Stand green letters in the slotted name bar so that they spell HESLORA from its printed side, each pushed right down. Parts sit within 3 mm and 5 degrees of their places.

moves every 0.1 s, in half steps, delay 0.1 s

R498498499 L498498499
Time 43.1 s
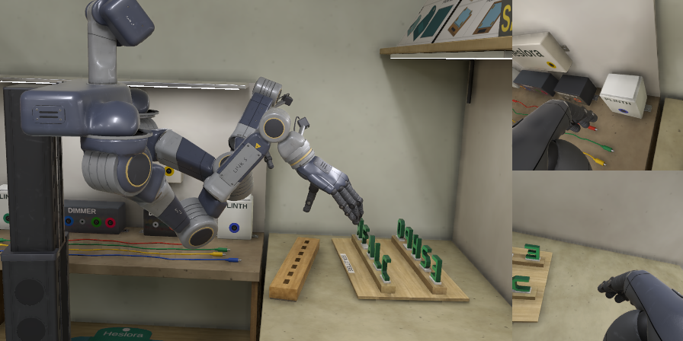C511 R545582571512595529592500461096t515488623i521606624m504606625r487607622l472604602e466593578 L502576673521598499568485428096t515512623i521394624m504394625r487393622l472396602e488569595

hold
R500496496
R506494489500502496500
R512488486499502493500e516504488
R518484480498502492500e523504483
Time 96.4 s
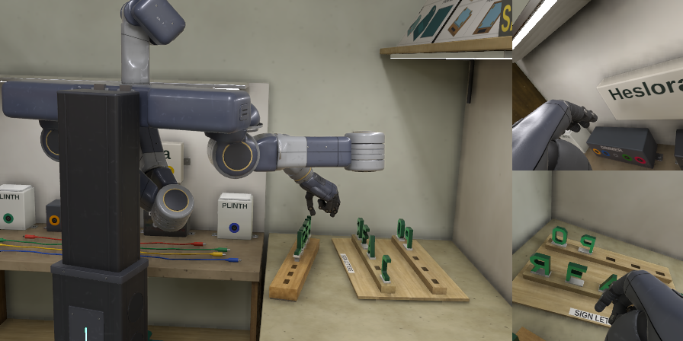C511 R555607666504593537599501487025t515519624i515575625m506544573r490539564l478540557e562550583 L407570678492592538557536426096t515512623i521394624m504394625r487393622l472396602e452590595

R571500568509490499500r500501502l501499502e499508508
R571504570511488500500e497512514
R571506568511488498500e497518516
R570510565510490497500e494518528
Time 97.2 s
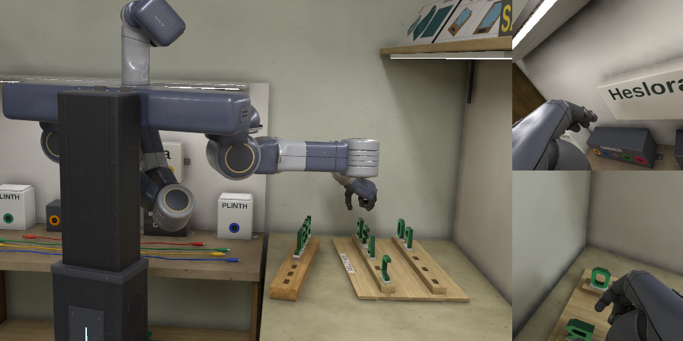C511 R585612694499588548600501501026t515519624i515575625m506544574r490540566l479539560e560557591 L407569678492592538557536426096t515512623i521394624m504394625r487393622l472396602e452590595

hold
hold
hold
R496514505t500504500i500497500
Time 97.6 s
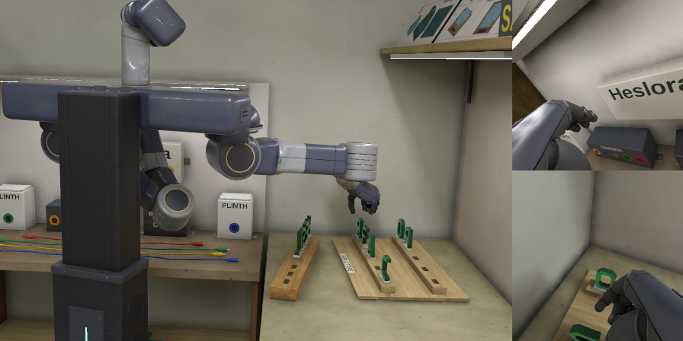C511 R586614695499587548600500501026t515519624i515575625m506544574r490540566l479539560e560558591 L407569678492592538557536426096t515512623i521394624m504394625r487393622l472396602e452590595

R497528509t500510500i500490500
R496532511t500504500i501497500m500500499r500500499l500500499
R497528509i500499500m500499500l500499500
R496516505t500503500i500496500l500499500
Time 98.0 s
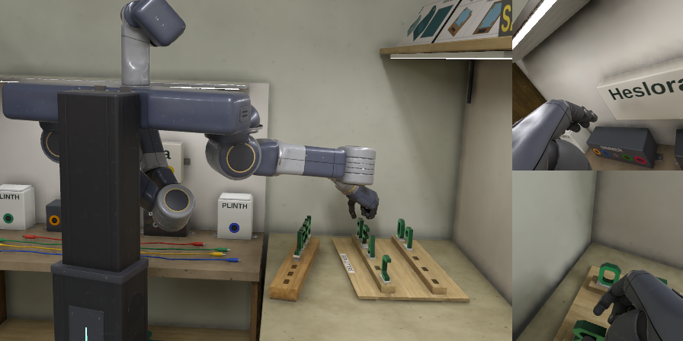C511 R585620697499588548600500501016t515525624i515569625m506544574r490540566l479539559e559562594 L407569678492592538557536426096t515512623i521394624m504394625r487393622l472396602e452590595

R496502501t500503500i500497500m500500501l500500501
Rt500504500i500496500r500500501
Rt500501500l500501500
Rt500504499i500495499m500500497r500500498l500500498
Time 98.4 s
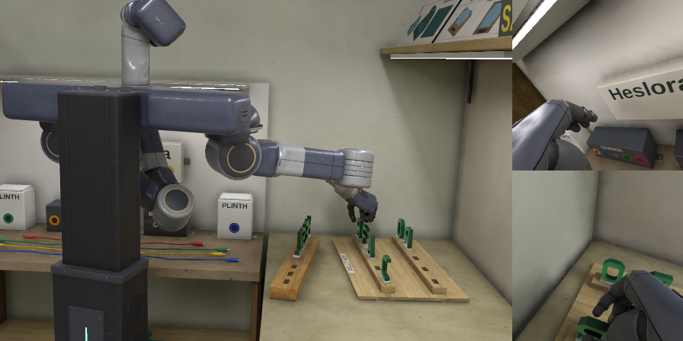C511 R585621697499587548600500501012t515528624i515566625m506544575r490540566l479539560e559562595 L407569678492592538557536426096t515512623i521394624m504394625r487393622l472396602e452590595

Rt500501500i500499500m500500499r499500500l500500499
Rt500502500i500499500m500500501
Rt500502501i500498501r500500501l500500501
Rt500503500m500500501
Rt499504500i500496500
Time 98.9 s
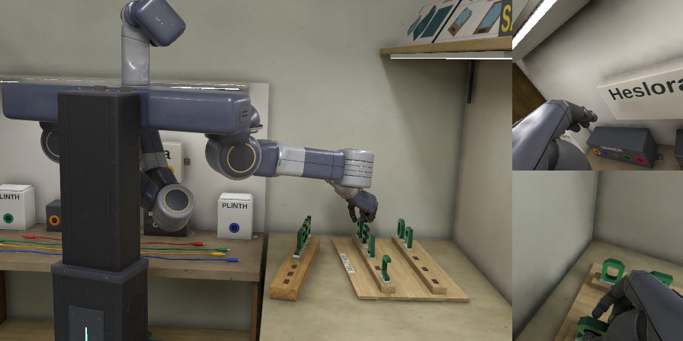C511 R585621697499587548600500501008t516531624i515563625m507543575r490540566l478539559e559562595 L407569678492592538557536426096t515512623i521394624m504394625r487393622l472396602e452590595

Rt499505500i500494500
hold
Rt500504500i501495500
Rt501503499i501496499m500500499
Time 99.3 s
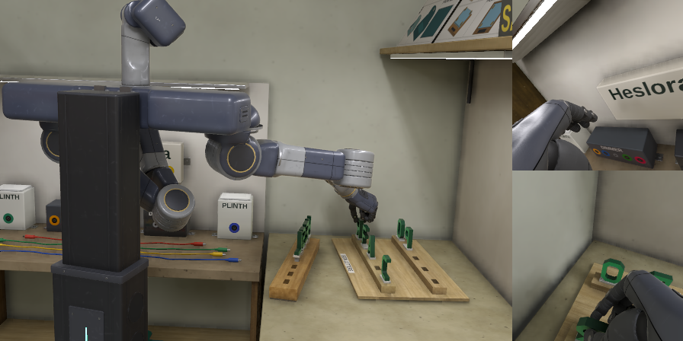C511 R585621697499587548600500501002t515535625i516559626m507543574r490540566l478539559e559562595 L407569678492592538557536426096t515512623i521394624m504394625r487393622l472396602e452590595

Rt501506498i501494498m500500497r500500497l501500498
R496496499
R496486499t501508498i501492498m500500497r500500497l501500497e501486504
R497472497m500500497r500500497
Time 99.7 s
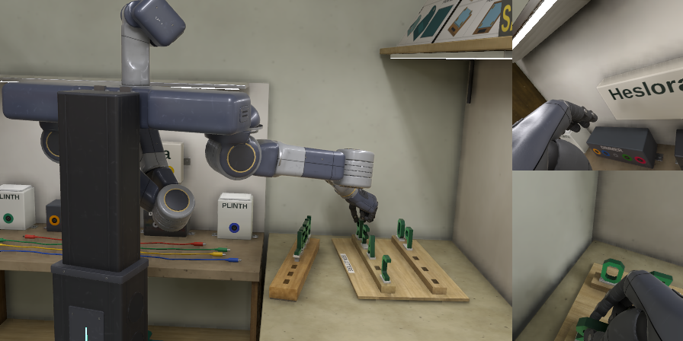C511 R585621697499588548600500501001t515535624i516558626m507544572r490540564l479539558e559562595 L407569678492592538557536426096t515512623i521394624m504394625r487393622l472396602e452590595

R494460494m500500497l500500498
R490458488500496500500
R485464478501482498500m500500497r500501498l500501498
R480472467501470498500
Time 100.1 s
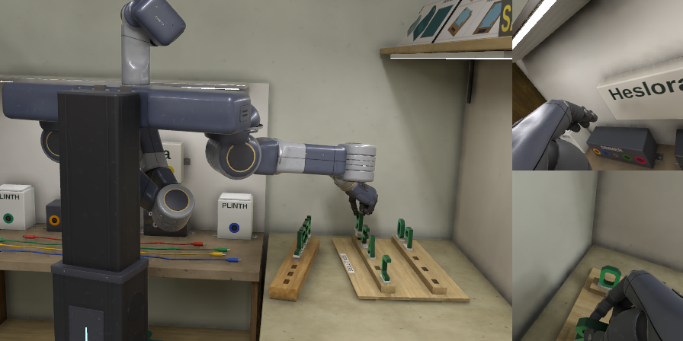C511 R584613696498587548600500504000t515535625i516558626m507544569r490540561l479539555e561557590 L407570678492592538557535426096t515512623i521394624m504394625r487393622l472396602e452590595

R475478463500464500500e513484439
R473482463500462500500r499501499e510484436
R474486461500462500500e507488439
R474488461500462500500
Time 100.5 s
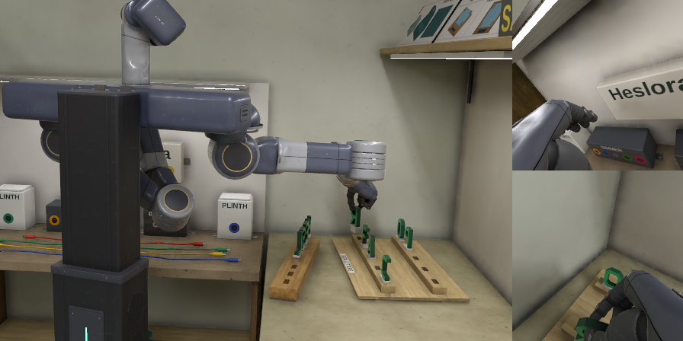C511 R579609688486588546595499531000t515535625i516558626m507544567r490541559l479540554e563554576 L407569678492592538557536426096t515512623i521394624m504394625r487393622l472396602e452590595

R472488460500460500500
R471490462499460502500
R471490462500460500500
R471490462500460500500e496498458
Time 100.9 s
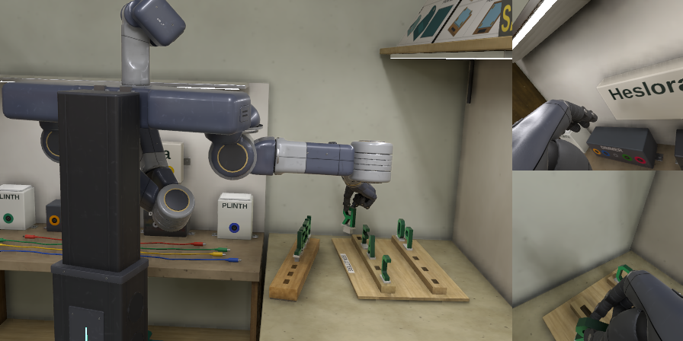C511 R572607679473588540582500557000t515535625i516558626m507544567r490541559l479540554e563553564 L407569678492592538557536426096t515512623i521394624m504394625r487393622l472396602e452590595

R472490460500462500500
R471490462500460500500
R469492461500460500500
R471490462500460500500
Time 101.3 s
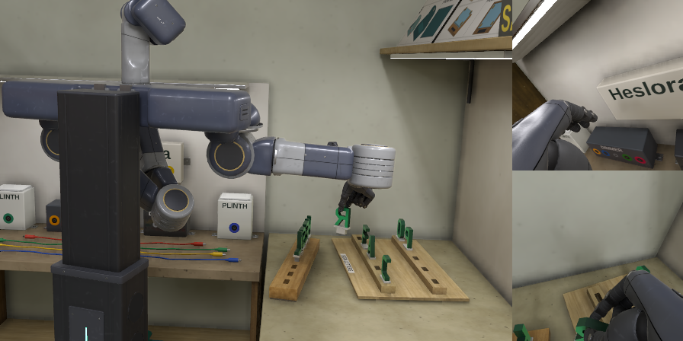C511 R566605671462587530562500578000t515535625i516558626m507544567r490541559l479540554e561557555 L407569678492592538557535426096t515512623i521394624m504394625r487393622l472396602e452590595

R471488462500460500500
R471488462500460500500
R471488462500460500500e495518490
R471490462498460499500
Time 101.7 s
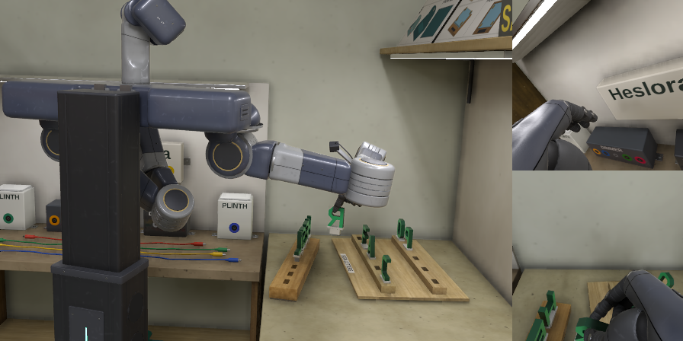C511 R560603662455587518536500593000t515535625i516558626m507544567r490541559l479540554e559563551 L407569678492592538557535426096t515512623i521394624m504394625r487393622l472396602e452590595

R471490462498460499500
R469490463500460500500
R469488463500462500500
R469490461500462500500e502500507
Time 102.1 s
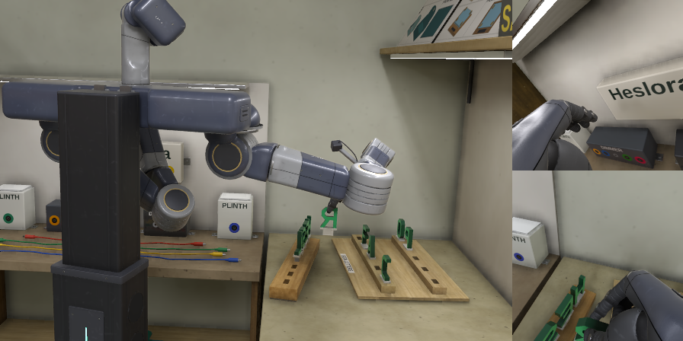C511 R554602654452588504507500600000t515535625i516558626m507544567r490541559l479540554e559565551 L407569678492592538557536426096t515512623i521394624m504394625r487393622l472396602e452590595

R469492461500460500500
R469492463500460500500
R469492463500462500500
R469494463498462499500
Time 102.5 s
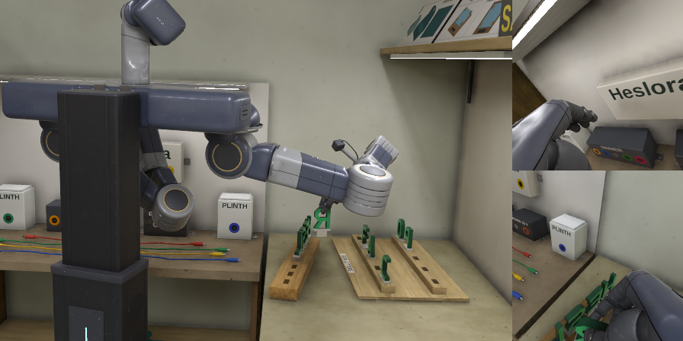C511 R548600646453588491481500598000t515535625i516558626m507544567r490541559l479540554e559566552 L407569678492592538557536426096t515512623i521394624m504394625r487393622l472396602e452590595

R467494463498460499500e504494512
R467496463500462500500e505490510
R467498461499462502500
R469500461500462500500
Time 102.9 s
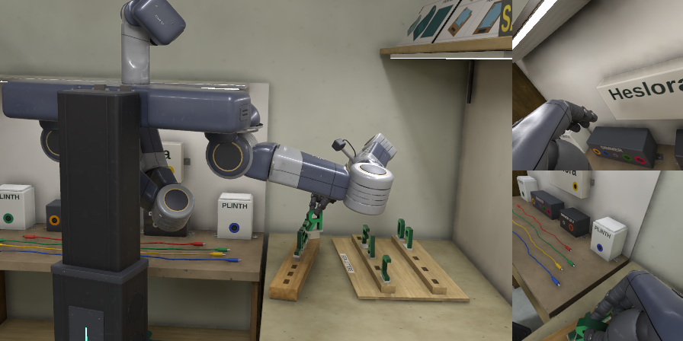C511 R541599636458588476451500587000t515535625i516558626m507544567r490541559l479540554e560565553 L407570678492592538557536426096t515512623i521394624m504394625r487393622l472396602e452590595

R469500463500460500500
R467502463498460499500
R467506463498462499500e502500511
R467512463500462500500e502500511
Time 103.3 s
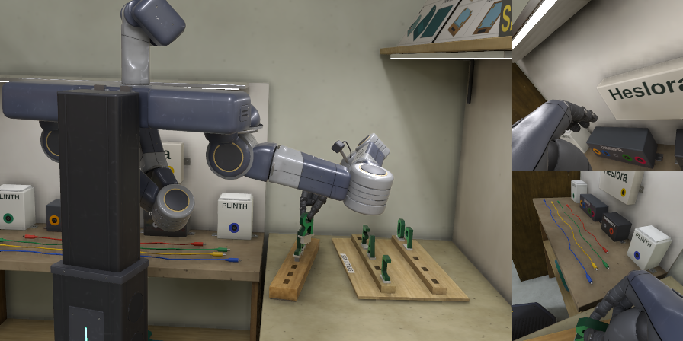C511 R535600628467588465427500569000t515535625i516558626m507544567r490541559l479540554e560566556 L407569678492592538557536426096t515512623i521394624m504394625r487393622l472396602e452590595

R469516463500462500500e501504509
R470520466500462500500e502504513
R473524469500462500500e505490517
R475530474500464500500e507484517
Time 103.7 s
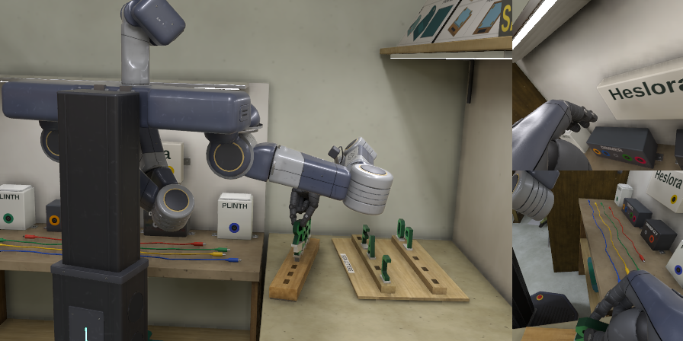C511 R529604620479588457411500545000t515535625i516558626m507544567r490541559l479540554e561565558 L407569678492592538557536426096t515512623i521394624m504394625r487393622l472396602e452590595

R481532481500470500500e504496518
R486532486500476500500
R491534490500486500500
R494532494
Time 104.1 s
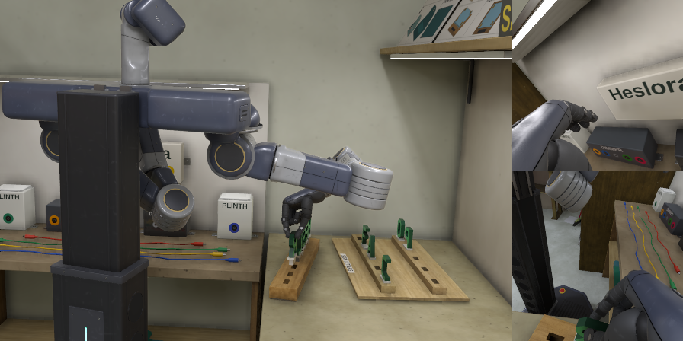C511 R527611616488588454403500526000t515535625i516558626m507544567r490541559l479540554e561565561 L407569678492592538557536426096t515512623i521394624m504394625r487393622l472396602e452590595

R497518497
R496504499500500500500
hold
hold
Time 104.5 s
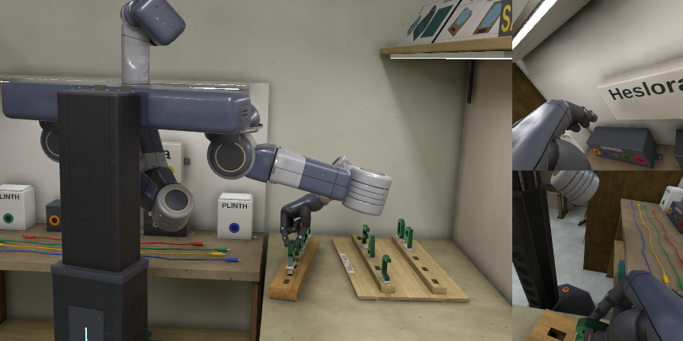C511 R526615616488588453403500524000t515535625i516558626m507544567r490541559l479540554e560568561 L407569678492592538557536426096t515512623i521394624m504394625r487393622l472396602e452590595

R499498496502504501500
R499498491504508501500
R498500493
R497504497
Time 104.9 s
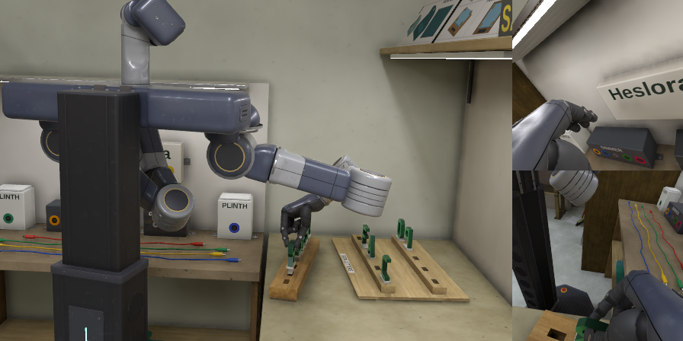C511 R526615615486588455404499527000t515535625i516558626m507544567r490541559l479540554e560569558 L407569678492592538557536426096t515512623i521394624m504394625r487393622l472396602e452590595

R498510499
R498512499
R498508499
hold
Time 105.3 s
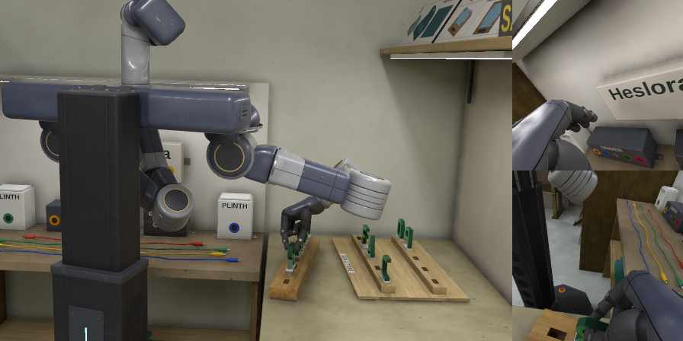C511 R526617615486588455404499527000t515535625i516558626m507544567r490541559l479540554e560570558 L407569678492592538557535426096t515512623i521394624m504394625r487393622l472396602e452590595

R497502497500500500500
hold
Rt500505499i501494498
R498500499t500502500i500498500
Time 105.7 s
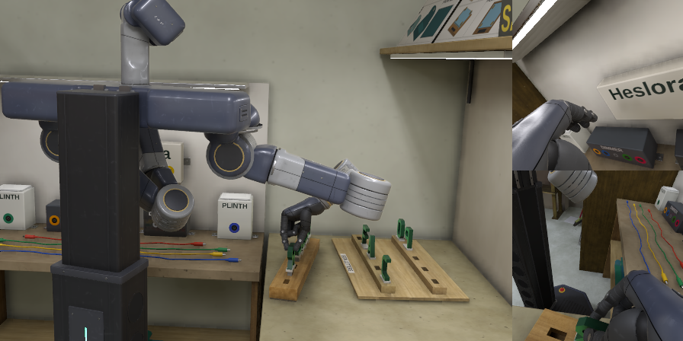C511 R526617615486588455404498527000t516535625i516558626m507544567r490541559l479540554e560570558 L407569678492592538557536426096t515512623i521394624m504394625r487393622l472396602e452590595

R498498499t500499500i500501500
Rt500498500i500502500
R498494499t500497499i500503499e503490499
R505476504500504500500t500496500i499504500e504482499
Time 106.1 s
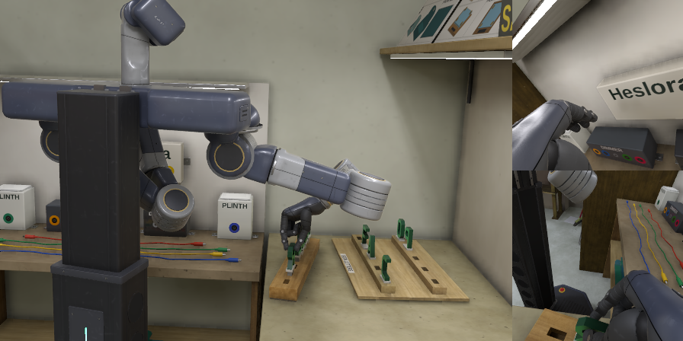C511 R526617615486588455404499527004t515533625i516560626m507544567r490541559l479540554e560569558 L407569678492592538557536426096t515512623i521394624m504394625r487393622l472396602e452590595

R513460511500508500500t500489500i499512500m500500502r500500502l500500502e506478502
R524462521500520500500t500487500i499514500m500501504r500498503l500499504
R534474529500532500500i500510499r500498503
R540482531500538500500m499501503r500499503l501499503
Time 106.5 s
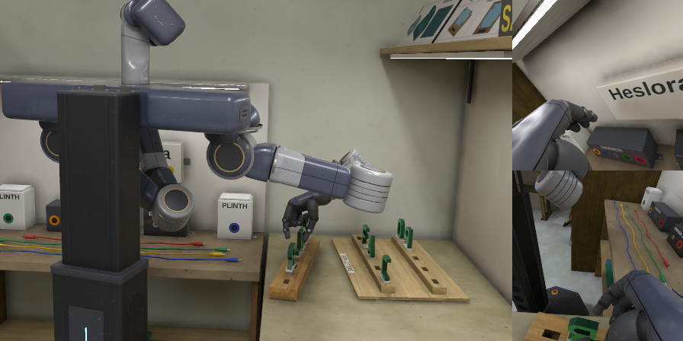C511 R532610620479588457409498541024t515521625i515573626m507544570r490540562l478539557e560566558 L407569678492592538557536426096t515512623i521394624m504394625r487393622l472396602e452590595

R542488532500538500500m499499504
R541492534500538500500r500500502e501494498
R539494533500538500500m500500502l500500501e500492494
R539494533501540498500m500500501r500501502
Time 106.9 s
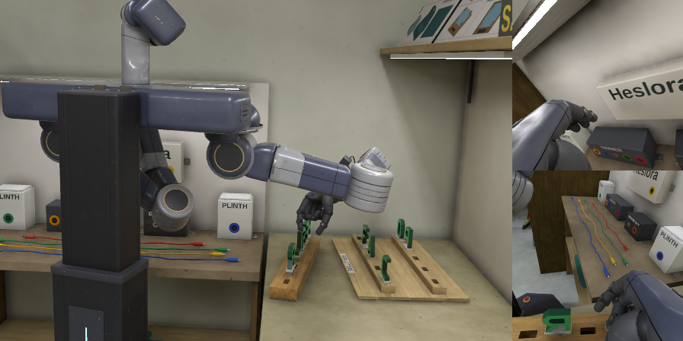C511 R541608628467588465425498566025t515519624i515574625m506544574r490539565l479539559e560565557 L407569678492592538557536426096t515512623i521394624m504394625r487393622l472396602e452590595

R539496533501540498500
R542496532500538500500
R542496532500538500500
R539498533500538500500e501494498
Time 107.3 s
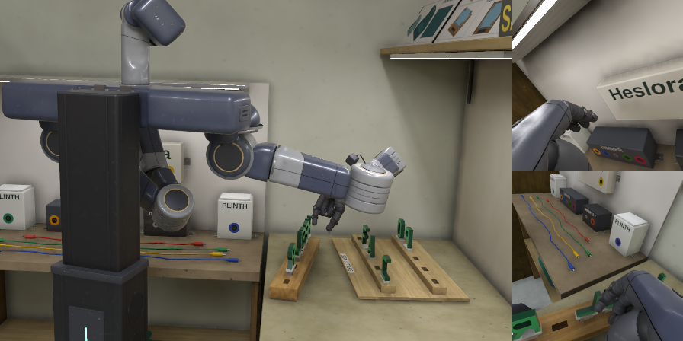C511 R550607636458588476447498585025t515519624i515575625m506543574r490540566l478539560e560566556 L407569678492592538557536426096t515512623i521394624m504394625r487393622l472396602e452590595

R540498531500538500500
R540498531501538498500
R539498533501538498500
R539496533500538500500
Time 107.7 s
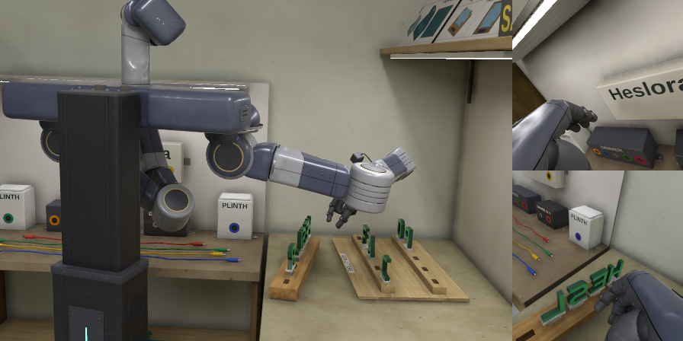C511 R558607642454588487470499595025t515519624i515575625m506543574r490540566l478539560e560565555 L407569678492592538557536426096t515512623i521394624m504394625r487393622l472396602e452590595

R539496533500540500500
R537498532500540500500e501494498
R538500531500538500500e502492501
R538498531501538498500e502492501
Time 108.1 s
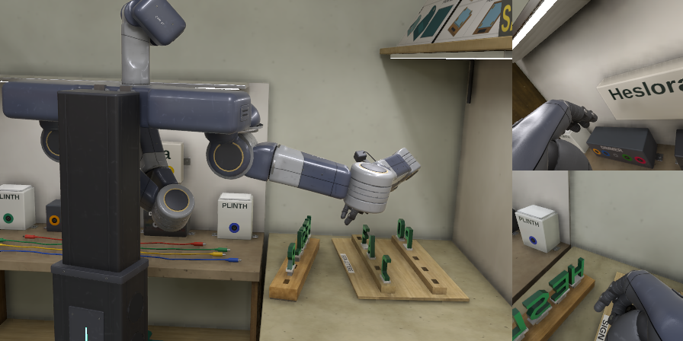C511 R567607650451587501500499600025t515519624i515575625m506543574r490540566l478539560e560565555 L407569678492592538557536426096t515512623i521394624m504394625r487393622l472396602e452590595

R537498532501538498500
R537498532500538500500
R537498532500540500500
R538498531501540498500
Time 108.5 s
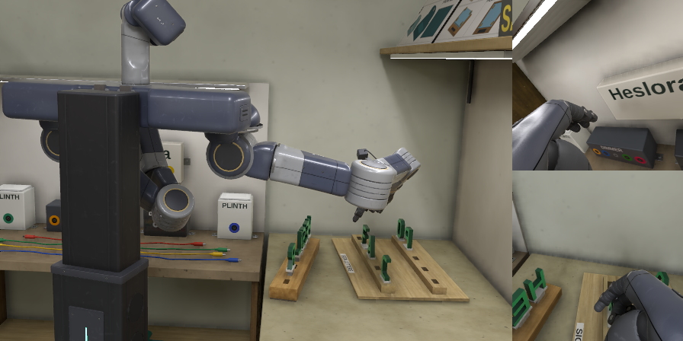C511 R577607659454587516532500595025t515519624i515575625m506543574r490540566l478539560e561563556 L407569678492592538557536426096t515512623i521394624m504394625r487393622l472396602e452590595

R537498532501538498500e505480510
R537498532500538500500e507476517
R537498532500538500500e506474519
R537500532500540500500e506472524
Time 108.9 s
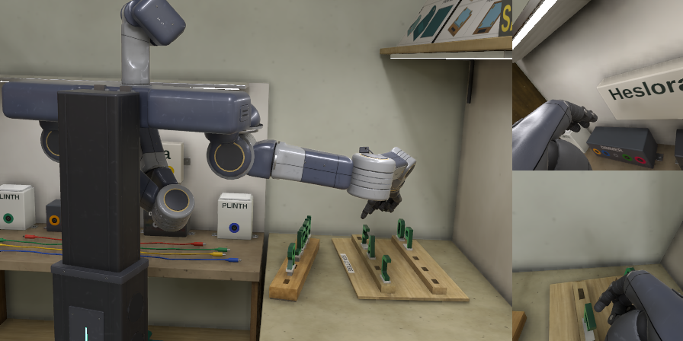C511 R585607666459587527555500584025t515519624i515575625m506543574r490540566l478539560e561559558 L407569678492592538557536426096t515512623i521394624m504394625r487393622l472396602e452590595

R537500532500540500500e506468530
R535498534501538498500e507460534
R535500534501538498500e504460542
R535500532500540500500e503458552
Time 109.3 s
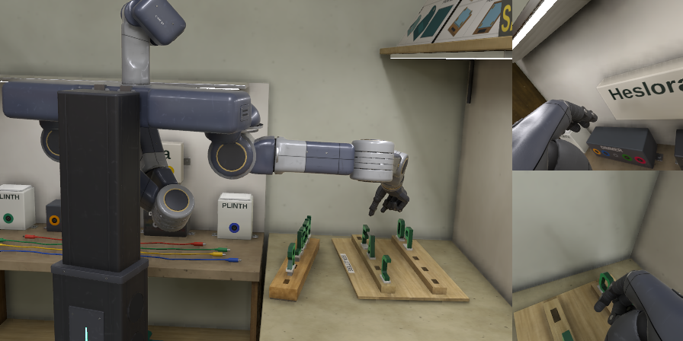C511 R596608675470587539579499561025t515519624i515575625m506543574r490540566l478539560e563550566 L407570678492592538557536426096t515512623i521394624m504394625r487393622l472396602e452590595

R537500532500540500500e499456557
R537500534502540501500e495460562
R535500534502540501500
R535502534500540500500
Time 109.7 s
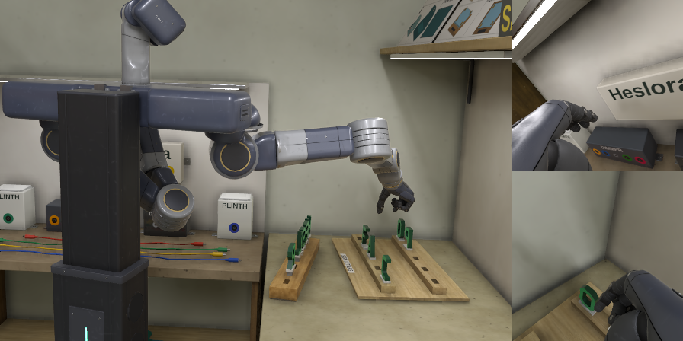C511 R605608683483587546593500536025t515519624i515575625m506543574r490540566l478539560e562541579 L407570678492592538557536426096t515512623i521394624m504394625r487393622l472396602e452590595

R535504534500540500500
R537504534503540499500
R535508534501536498500
R532518530500526500500
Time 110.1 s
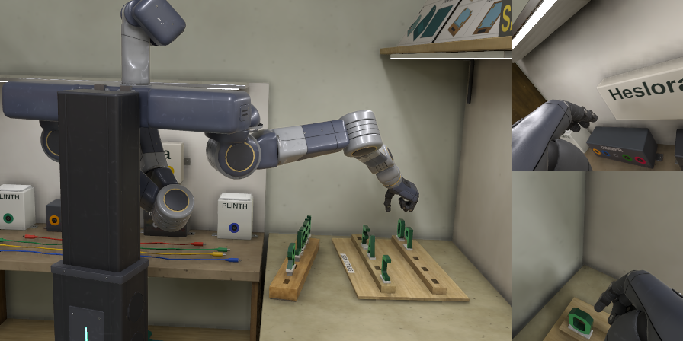C511 R614610691497587550600499508025t515519624i515575625m506543574r490540566l478539560e559542594 L407569678492592538557536426096t515512623i521394624m504394625r487393622l472396602e452590595

R525526524500514500500
R513518511500506500500
R501504503
hold
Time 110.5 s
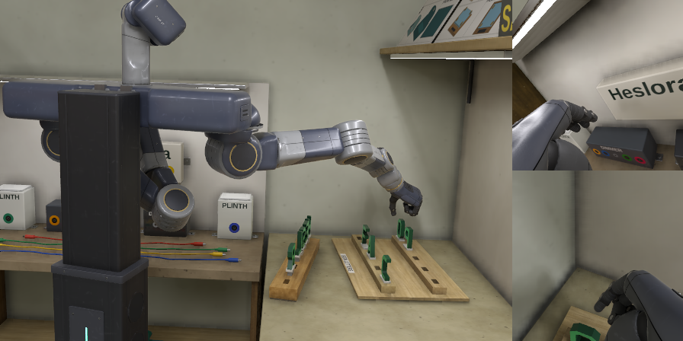C511 R618614695499587549600500501025t515519624i515575625m506543574r490540566l478539560e557548601 L407569678492592538557536426096t515512623i521394624m504394625r487393622l472396602e452590595

hold
hold
hold
R497512503t500505500i500492500
R497526508i500490500
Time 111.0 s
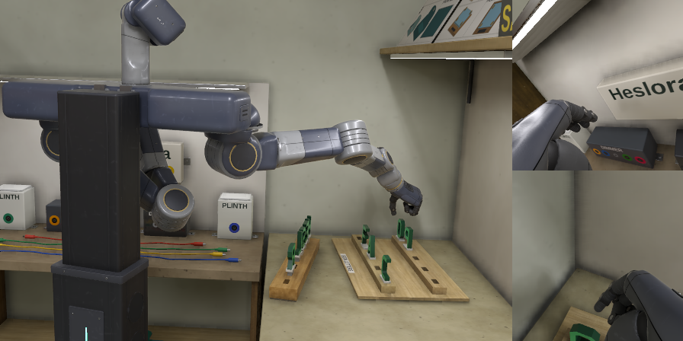C511 R618614695499587550600500501025t515519624i515574625m506543574r490540566l478539560e557549602 L407569678492592538557536426096t515512623i521394624m504394625r487393622l472396602e452590595

R496530511503502499500t500505500i500495500e490526522
R497526509t500504500i500496500e489518524
R496516505t500504500
Rt499504500
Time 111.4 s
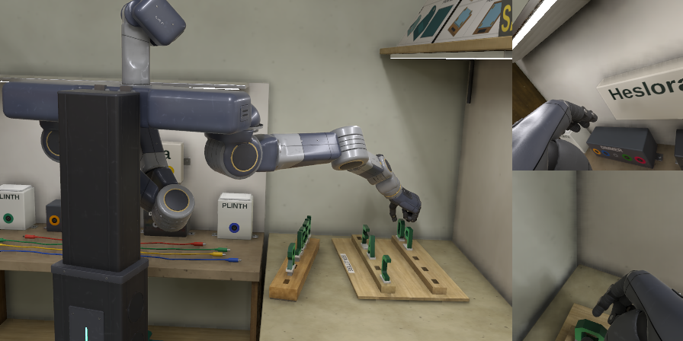C511 R618620697500586550600500501016t516524624i516567625m506543574r490540566l478539560e555552605 L407569678492592538557536426096t515512623i521394624m504394625r487393622l472396602e452590595

Rt500504499i500496499m500500499r500500499
R497496497t500502500i500499500m501500500r501500500
Rt500503500i500496500r500500501
Rt500503500m500500501r500500501
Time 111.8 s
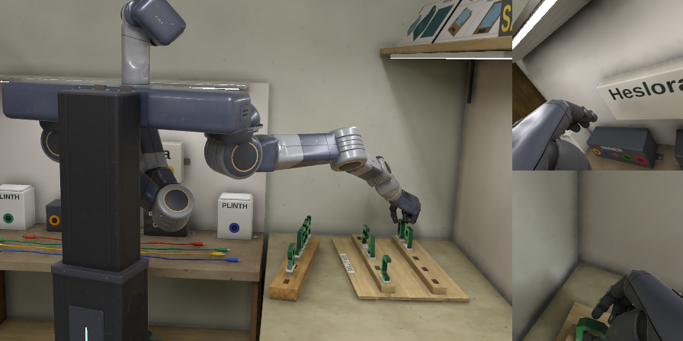C511 R618621697500586550600499501010t515529624i516563625m506543574r490540566l478539560e555552605 L407569678492592538557536426096t515512623i521394624m504394625r487393622l472396602e452590595

Rt500504500i500495500
Rt500504500i500495500
Rt500504500i501495500
Rt500504500i501495500
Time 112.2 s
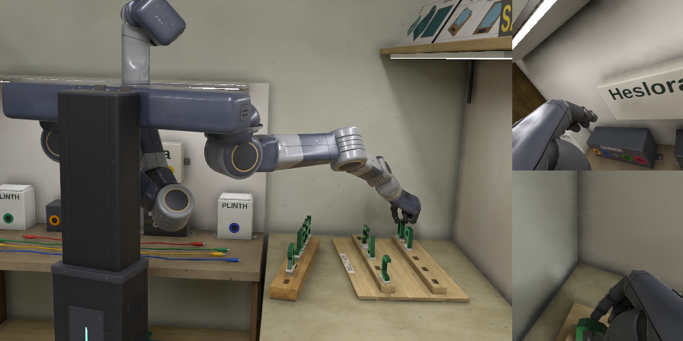C511 R618621698500586550600499500003t515533624i516558626m506543574r490540567l479539560e555552605 L407569678492592538557536426096t515512623i521394624m504394625r487393622l472396602e452590595

Rt500502499i501497499r500500499
Rt500505498i500494497m500500497r500500497l500501498
Rl501500497
Rt501507498i501494498m500500497r500500497l501500497e501518496
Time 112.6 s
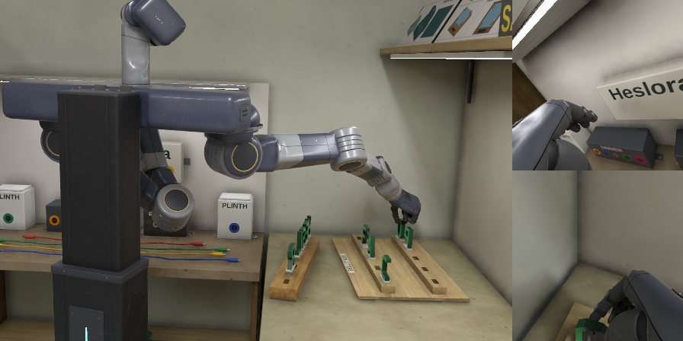C511 R618621697500586550600499500002t515533624i516557625m506544573r490540565l478539558e555552605 L407569678492592538557536426096t515512623i521394624m504394625r487393622l472396602e452590595

Ri501494499m500500497r500500497l501500498e503530491
R497498497500500500500m500500497r500500497l500500498e503534492
Re501538492
Rm500500497r500501498l500501498e499538496
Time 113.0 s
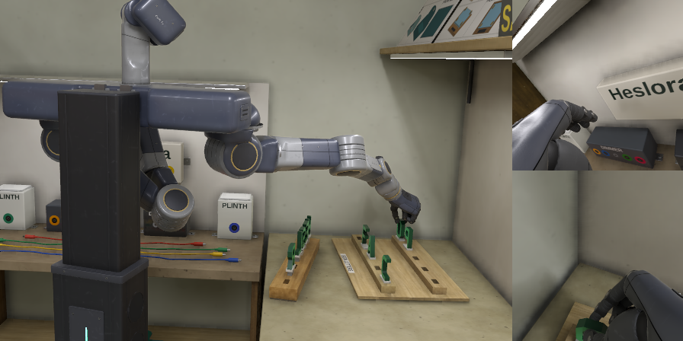C511 R618621698500586550600500501002t515534624i516557626m506544570r490540562l479539556e556557604 L407569678492592538557535426096t515512623i521394624m504394625r487393622l472396602e452590595

Re497538497
Re496536501
Re494534500
Re491534501
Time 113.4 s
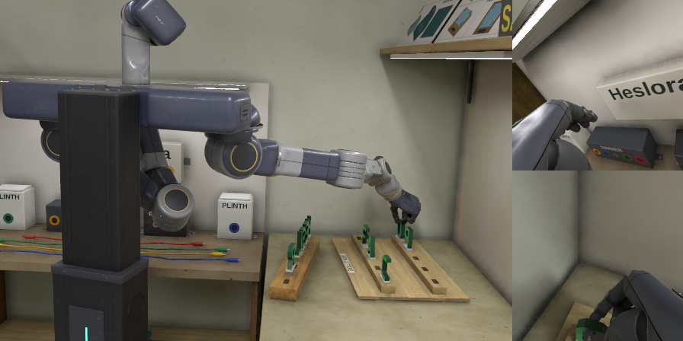C511 R618621698500587550600500501002t515534624i516557626m506544567r490541560l479540554e555566601 L407569678492592538557536426096t515512623i521394624m504394625r487393622l472396602e452590595

Re490534503
Re487534506
Re486534510
Re484530509
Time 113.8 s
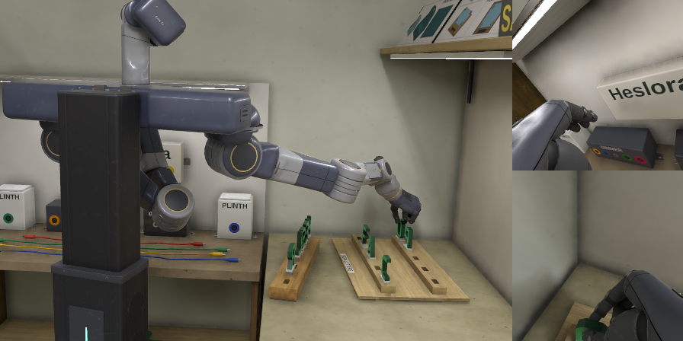C511 R618621697500587550600500501002t515534624i516557626m506544567r490541560l479540554e554572601 L407569678492592538557536426096t515512623i521394624m504394625r487393622l472396602e452590595

Re483530511
Re483528513
Re482526515
Re479524518
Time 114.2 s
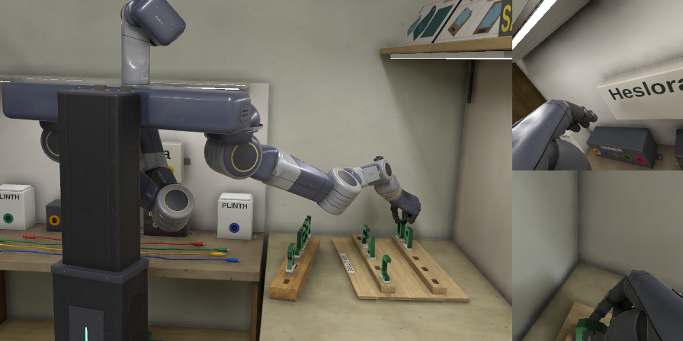C511 R618621697500586550600500501002t515534624i516557626m506544567r490541560l479540554e549580604 L407569678492592538557536426096t515512623i521394624m504394625r487393622l472396602e452590595

Re479522518
Re479518518
R496488499
R496476499
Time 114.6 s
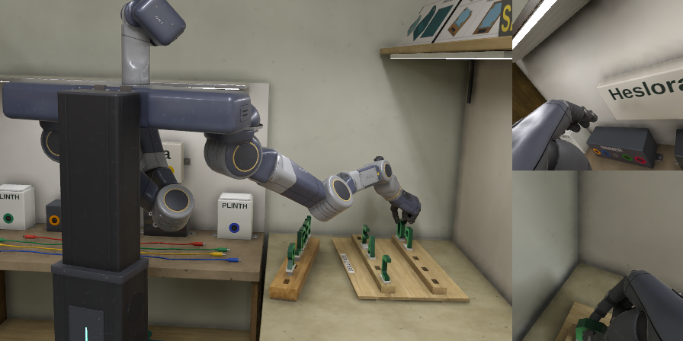C511 R618621697500586550600500501002t515534624i516557626m506544567r490541560l479540554e546584606 L407569678492592538557536426096t515512623i521394624m504394625r487393622l472396602e452590595

R498464499
R497458497
R493440495
R490420492500502500500
